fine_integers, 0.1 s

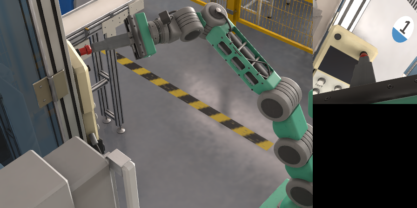R 550 368 1651, 35 94 6, 65 -28 71, 0. Camera -256 946 2344, 53 -51 -68, -72 -70 -4
55048,36816,165103,-10594,-16589,-20343,0

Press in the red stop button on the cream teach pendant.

55259,37354,165094,-10600,-16587,-20344,15
